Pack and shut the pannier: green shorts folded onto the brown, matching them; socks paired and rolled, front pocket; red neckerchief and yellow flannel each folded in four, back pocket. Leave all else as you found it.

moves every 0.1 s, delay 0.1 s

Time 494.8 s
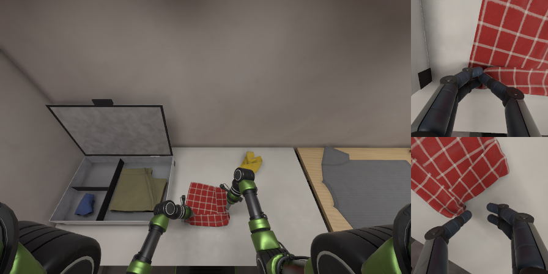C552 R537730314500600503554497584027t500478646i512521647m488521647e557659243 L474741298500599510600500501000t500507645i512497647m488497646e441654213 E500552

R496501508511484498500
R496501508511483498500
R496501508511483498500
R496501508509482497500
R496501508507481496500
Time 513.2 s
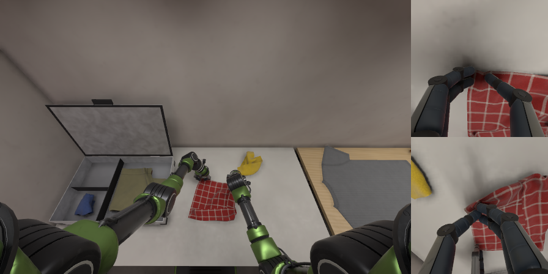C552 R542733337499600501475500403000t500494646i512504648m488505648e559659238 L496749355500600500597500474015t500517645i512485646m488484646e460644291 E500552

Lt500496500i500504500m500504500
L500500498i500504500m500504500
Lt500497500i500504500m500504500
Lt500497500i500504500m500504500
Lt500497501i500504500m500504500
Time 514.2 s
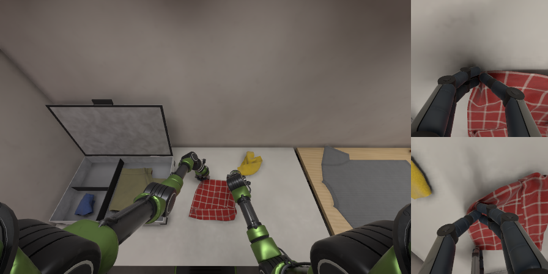C552 R542733337499600501475500403000t500494646i512504648m488505648e559659238 L496749356500600500597500474000t500508646i512494648m488494647e460644292 E500552

L499501498t500495498i500505498m500504498
Lt500489496i500507496m500506496
Lt500484493i500510494m500509495
L500500498i500511494
hold
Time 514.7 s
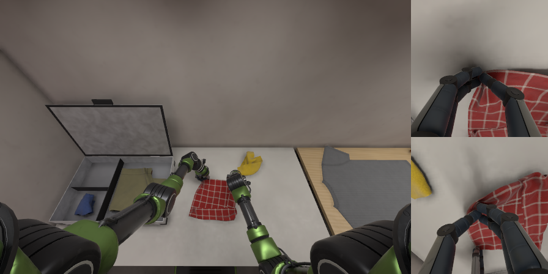C552 R542733337499600501475500403000t500494646i512504648m488505648e559659238 L496749355500600500597500474000t500508645i512496647m488496647e460645291 E500552

hold
L499500499
L499501499
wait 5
R499499500 L499500499
R499495501499499500500 L499494499
R498491502499498499500 L499487499
R497484504499497499500 L498477499501500500500
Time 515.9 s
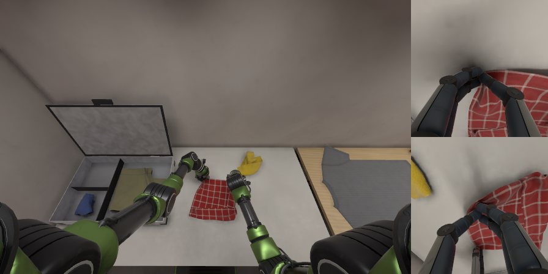C552 R542732337500600500475500403000t500494646i512504648m488505648e559659238 L495749355500600500597500474000t500508645i512496647m488496646e460645291 E500552

R496480505500496499500 L496470498502499500500
R496477507501496500500 L492464497505497500500
R495475509502496500500 L488461495507495499500
R495475511502496500500 L484460494509494499500
R494475512503496500500 L480460493509493499500
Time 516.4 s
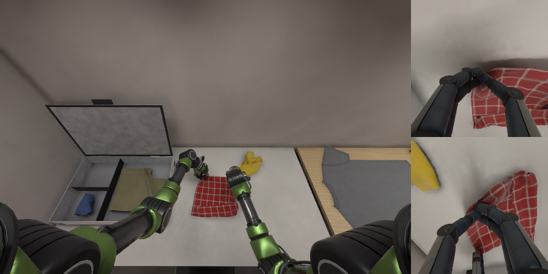C552 R540724340500600501481501402000t500494646i512504648m488505648e558659239 L493736355501600506597501477000t500508645i512496647m488496647e455653274 E500552

R494476513503496500500 L477461493509493499500
R494476513503497500500 L476461493509493499500
R495474514503497500500 L476461494510493499500
R495473514503497500500 L478461495510494500500
R495471513503497500500 L481461496509494500500
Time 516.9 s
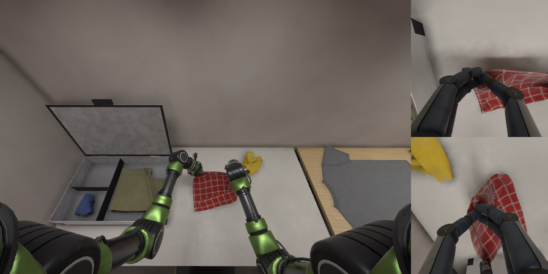C552 R538714346500600505486505401000t500494646i512504648m488505648e557659243 L484720353501598519599502487000t500507645i512496647m488496647e450657258 E500552

R495470512 L484460498509495500500
R496468512503498500500 L486460499508496499500
R496467512 L486459500508497499500
R497466512503498499500 L487459502508498499500
R496465512 L488459503508498499500
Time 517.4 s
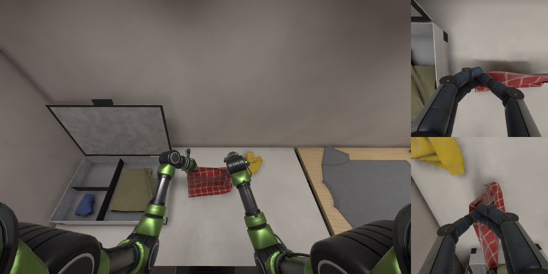C552 R536701352500600509489508401000t500494646i512504648m488505648e556659247 L478703353500595531600502493000t500508645i512496647m488496647e448658251 E500552

R497463511503499499500 L488459504508498499500
R497462511503499500500 L488458505508497499500
R497460511503499500500 L489458506508497500500
R498460511503499500500 L489458506508497500500
R498458511502499500500 L490458508508497500500
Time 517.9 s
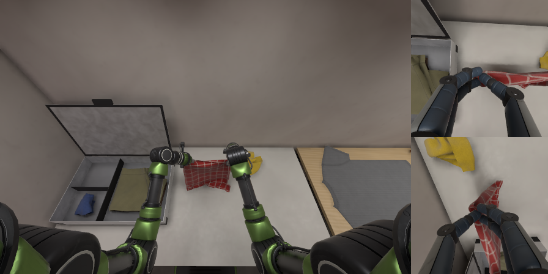C552 R534688356500599512490512401000t500494646i512504648m488505648e555658252 L474688355501591541600501496000t500508645i512497647m488496647e447658250 E500552

R499458510502499499500 L490458509508497499500
R499459510502499499500 L492461509507497499500
R500463508502499499500 L493465509507498500500
R501470506 L494471507505498500500
R502477504502500499500 L495478506504499500500
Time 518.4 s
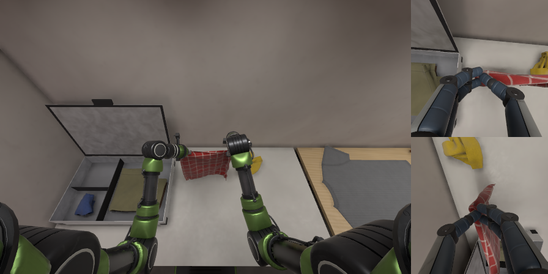C552 R533671361500599515493515401000t500494646i512504648m488505648e553657260 L471671359501587550600499500000t500508645i512497646m488497646e447658252 E500552

R502486502 L496487503
hold
hold
L498499499500499501500
hold
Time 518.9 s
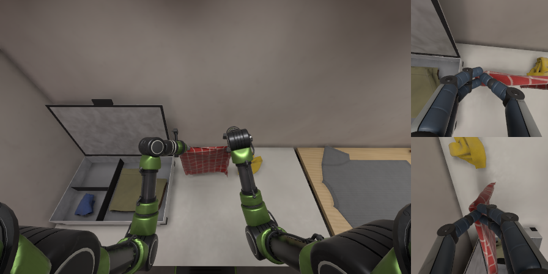C552 R532665362500599517493517402000t500494646i512504648m488505648e552656263 L470666360501585553600499500000t500509646i512497646m488497646e447658254 E500552

hold
hold
hold
hold
hold
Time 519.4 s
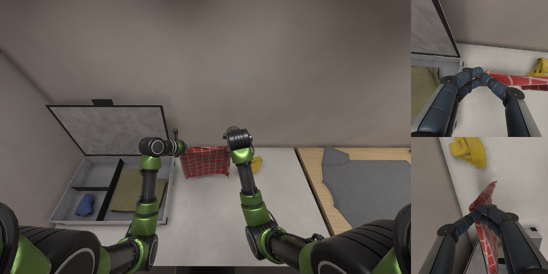C552 R532665362500599517493517402000t500494646i512504648m488505648e552656263 L470665360500585553600499501000t500509646i512497646m488497646e448658254 E500552

hold
hold
hold
hold
hold
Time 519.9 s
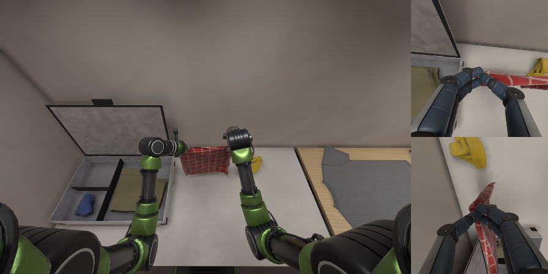C552 R532665362500599517493517402000t500494646i512504648m488505648e552656263 L470665360500585553600499501000t500509646i512497646m488497646e448658254 E500552

hold
hold
hold
R503507499500501500500 L498507499
R502515498500503500500 L499515499
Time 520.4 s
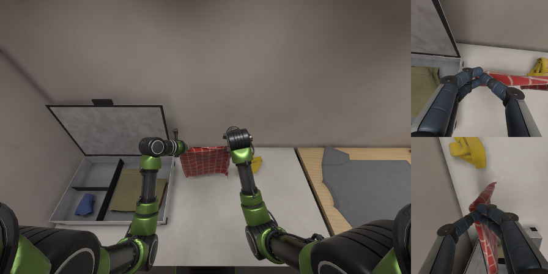C552 R532665362500599517493517402000t500494646i512504648m488505648e552656263 L470665360500585553600499501000t500509646i512497646m488497646e448658254 E500552

R502525496499504500500 L500524498500500502500
R501530494500505500500 L500530497
R501534490500505500500 L500535493
R501536486 L499536489499499501500
R502535479 L499535481
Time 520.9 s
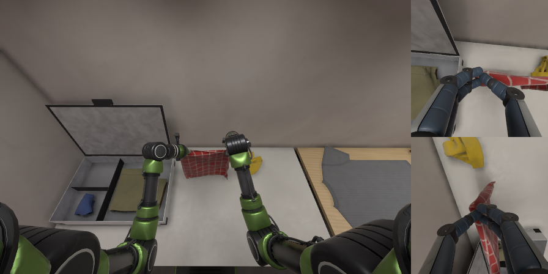C552 R532674361500599516489516402000t500494646i512504648m488505648e553657259 L470674360499585553600500501000t500509645i512497646m488497646e447658250 E500552

R502533472499501500500 L499533474498499501500
R503531466 L499532467498500501500
R502530463 L499531463498500501500
R502531463 L499530463498500500500
R502531464499501500500 L499531464498500500500
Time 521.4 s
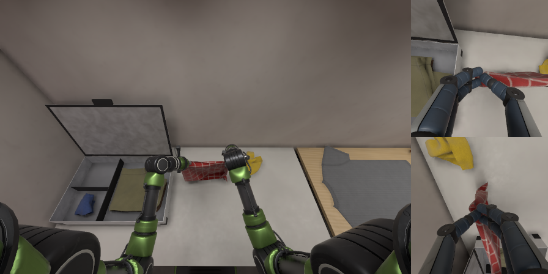C552 R532687351500599516488516402000t500494646i512504648m488505648e557659246 L470688350499586551600501501000t500509645i512497646m488497646e446659237 E500552

R502531466 L499531466497500500500
R502531467 L498531467
R502531466 L498531467497500501500
R502531466499500499500 L498531467497500501500
R502530465 L499531466497500501500
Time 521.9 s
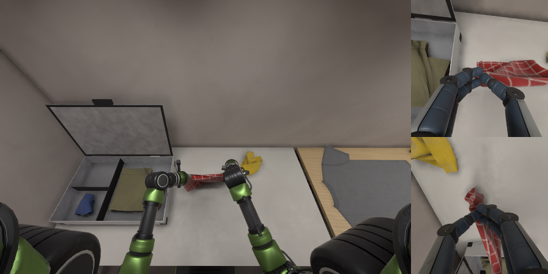C552 R532701336499599515487515402000t500494646i512504648m488505648e563658230 L470701335499588548600500501000t500509645i512497646m488497646e445656221 E500552

R502530466 L499531466497500500500
R503530465499500500500 L499531466497500500500
R502531466498501500500 L499531467496500500500
R502531466 L499531467495500501500
R502531466 L498531467495500501500
